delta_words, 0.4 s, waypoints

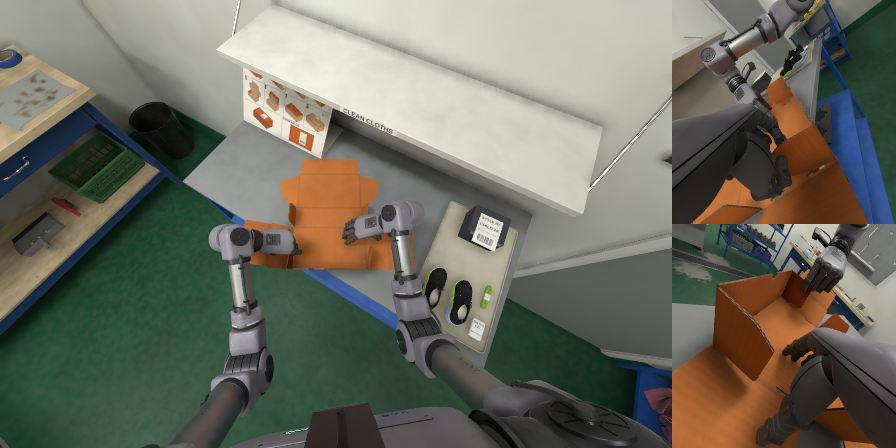R 96 773 243, -3 100 1, -100 -3 -5, 96, tips 15 -11 123, 26 106 124, 5 108 125, -16 106 121, -39 101 104. L -148 732 189, 17 98 12, -98 18 -2, 0, tips 14 -40 107, 21 -52 109, 5 -45 62, -12 -43 56, -28 -40 50. Base. Head -8 69. Camera 788, 0 93 36, 100 0 0

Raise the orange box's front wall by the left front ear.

R right 2 down 14 near 6 tipnear 1 ccw 1 tipright 2 close 8t496503501i500500500m500489502r500500500l500501500 L left 2 down 10 near 5 tipaway 0t505483491i499517488r500501500l500500500 B500500500 E503499
